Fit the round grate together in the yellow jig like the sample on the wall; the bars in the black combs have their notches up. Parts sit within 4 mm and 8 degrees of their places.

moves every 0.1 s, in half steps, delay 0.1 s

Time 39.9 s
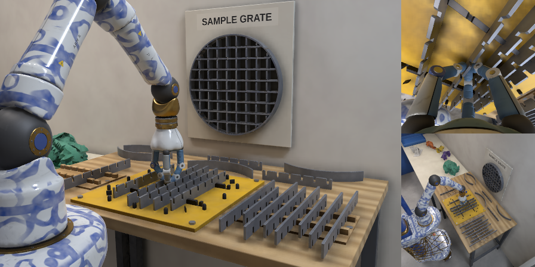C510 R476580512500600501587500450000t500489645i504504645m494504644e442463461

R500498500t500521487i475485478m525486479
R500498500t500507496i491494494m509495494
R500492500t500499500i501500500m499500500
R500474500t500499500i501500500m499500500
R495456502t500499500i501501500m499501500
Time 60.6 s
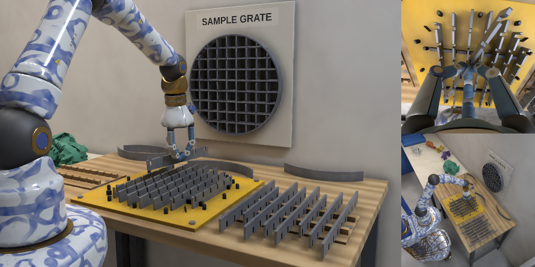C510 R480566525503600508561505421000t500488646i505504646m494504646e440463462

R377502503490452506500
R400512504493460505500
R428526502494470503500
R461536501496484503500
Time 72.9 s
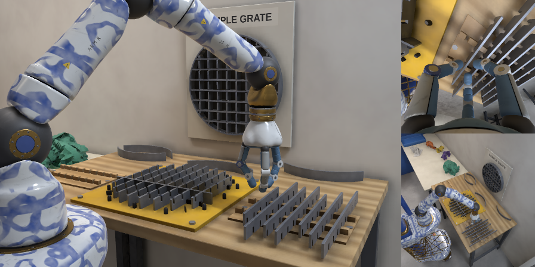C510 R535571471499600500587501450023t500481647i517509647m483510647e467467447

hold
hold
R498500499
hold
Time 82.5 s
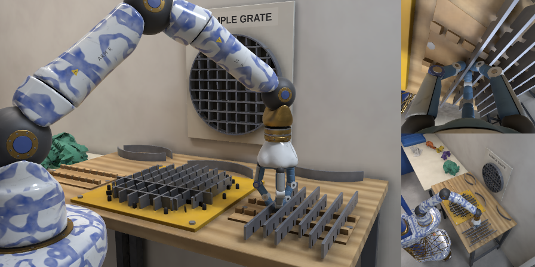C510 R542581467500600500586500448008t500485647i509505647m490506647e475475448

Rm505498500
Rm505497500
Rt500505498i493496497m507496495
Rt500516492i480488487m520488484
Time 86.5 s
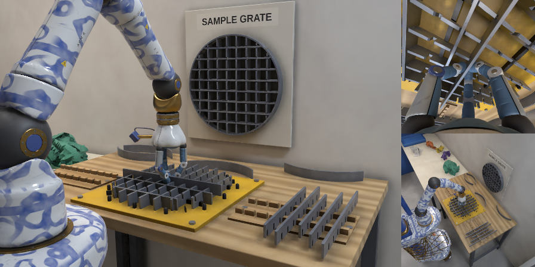C510 R477577507499600501553499585000t500489645i506503644m496503645e448460453

hold
R500498500t500519489i477487482m523486480
Rt500506497i493496496m508495495
Rt500499500i501500500m499500500
Rt500499500i501501500m499501500
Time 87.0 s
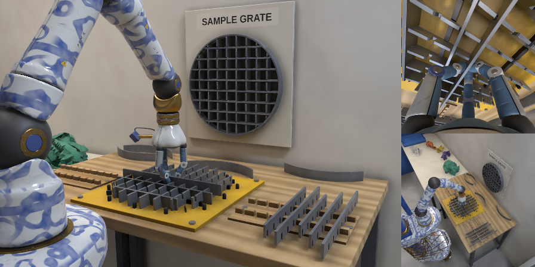C510 R478577507500600501553499585000t500488645i506503645m496503645e448460453

Rt500499499i501501499m499501499
Rt500499499i502501499m498501499
Rt500494500i506503500m494503500
Rt500493501i507504502m491504501
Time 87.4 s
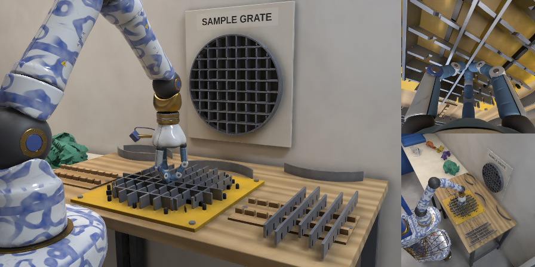C510 R478577507499600501553499585006t500485645i508505644m494505645e448460453

Ri508504502m490504501
Rt500499501i509504503m489504502
R500500500t500501501i510505504m489504503
R500496500i511505504m488505503
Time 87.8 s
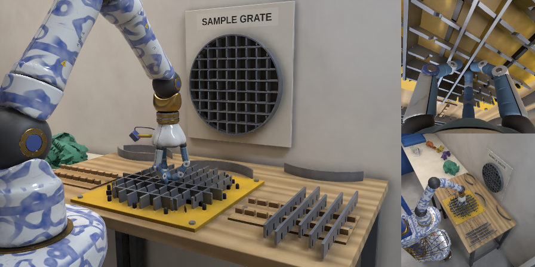C510 R477577507499600501553499585015t500479646i511507644m490507644e448460453

R503486499t500501500i512505504m487505504
R506468497500504500500i514505505m486504505
R518458487500512500500i511504504m488503504
R551466469500532500500i499499500m500500501
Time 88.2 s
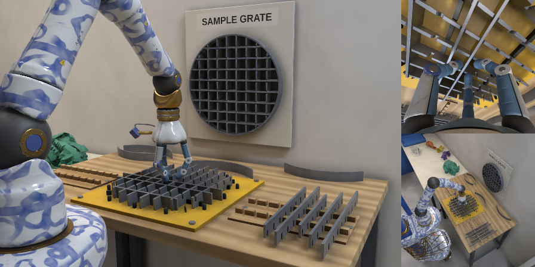C510 R478573507500600501554499584028t500481647i520511647m480511647e447459451

R583478448500552500500i494497498m506498499
R604490436500564500500m507498498
R609496430498570499500
R612500429497572501500
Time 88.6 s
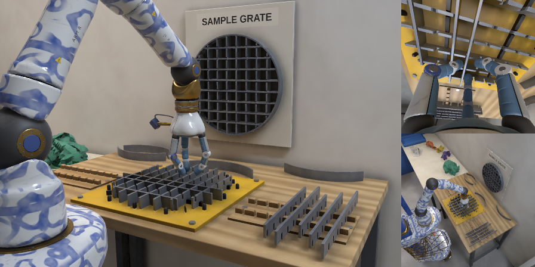C510 R494568497500600501578499562026t500481647i519510647m481511648e450458447

R611500431500570500500
R611500431500570500500
R611498431498570499500
R610500432498570499500
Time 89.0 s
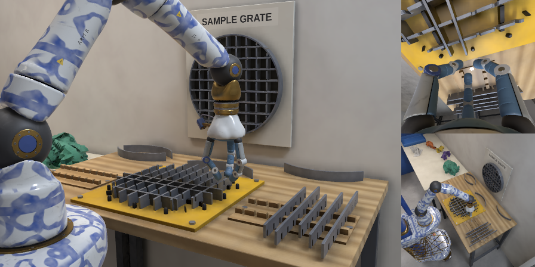C510 R517568482499600501599501514024t500481647i518510647m482510647e459461446

R610502432499570497500e558536493
R604506436499564497500
R591512443499556497500
R557526463499536497500
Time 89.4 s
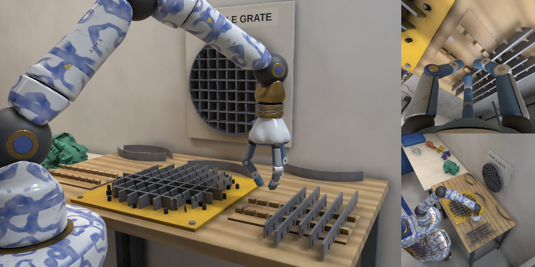C510 R540568468499600500593501464024t500481647i517510647m482510647e471469445

R525534484501516498500
R506522497
hold
hold
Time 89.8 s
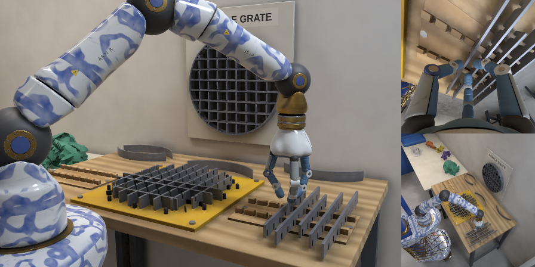C510 R548574463500600500586501448024t500481647i517510647m482510647e477475445

hold
R500500500
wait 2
R498500499
hold
R500500500
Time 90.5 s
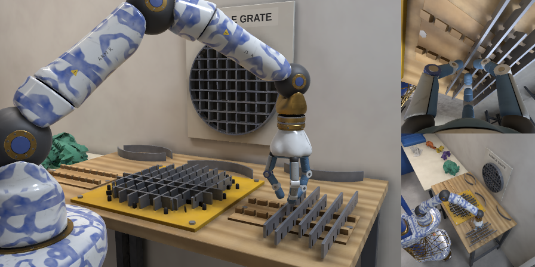C510 R548574463500600500586500449024t500481647i517510647m482510647e477475445

hold
R500504500t500503500i497498500m503498500
R501516503498502499500t500505500i495498500m504498500
R501528503i495498500m504498500
R502532501t500505500i495497500m504497500
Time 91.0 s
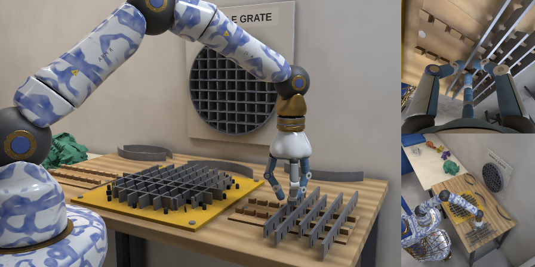C510 R548576463500600500586500448019t500483647i516509647m484509647e478475446

R500528500t500505500i495497500m504497500
R500516500t500505500i495497500m504497500
Rt500501500i495497500m505497500
Rt500499500i500499500m505497500
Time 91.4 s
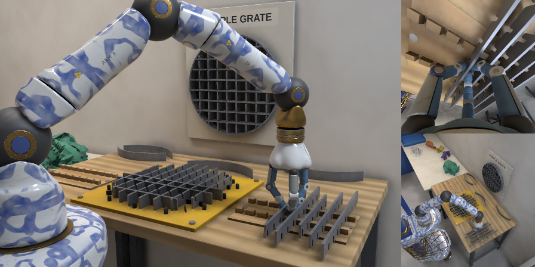C510 R549581463500600500585500448009t500488647i510506647m488507647e479478447

Ri501500499m505497499
Rm506497499
Rt500509496i490494494m509494494
R500500500t500520489i476486484m521487483
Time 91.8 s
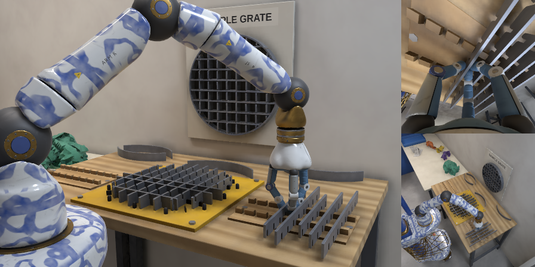C510 R549581463500600500585499448007t500486647i510506647m493505647e479478447

Rt500529481i466480471m530481470
Rt500530479i467480469m532481468
R500494500i468481469
R500478500
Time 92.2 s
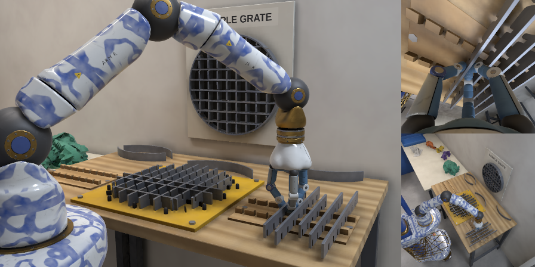C510 R549581463500600500585499448000t500489646i505503645m495503645e479478447

R498456499
R496436500500498500500
R486426504499492502500
R463440514499480502500
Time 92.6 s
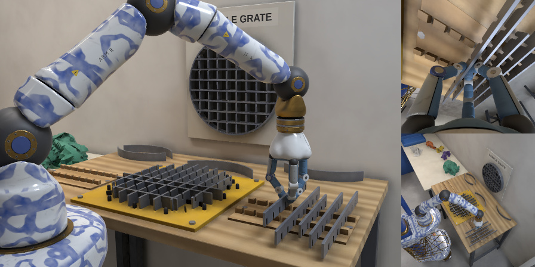C510 R548573463501600500586499449000t500489646i505504645m495504645e477474446

R436462522499464502500
R409484532499450502500
R392494539499440502500
R383498543501434503500
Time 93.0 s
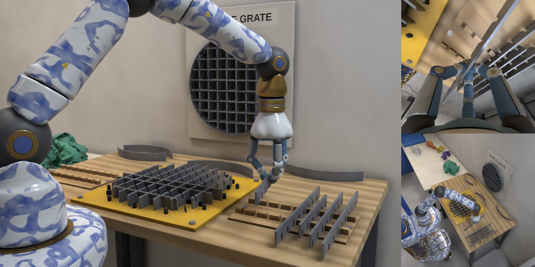C510 R536565468500600499596499471000t500489646i505504645m495504645e467465444

R381498542501434503500
R384498541498434504500
R383496543498434504500
R385498544498434504500
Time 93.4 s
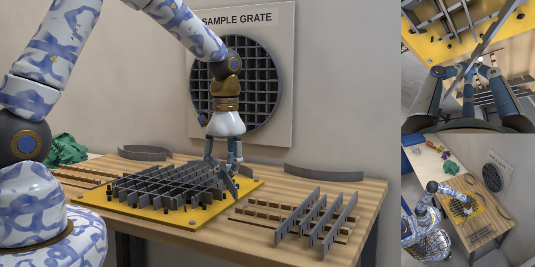C510 R511565477500600499598500519000t500489646i505504645m495504645e453457441

R383498543500434504500
R384498541500436504500
R387498541500436504500
R400504537499444502500
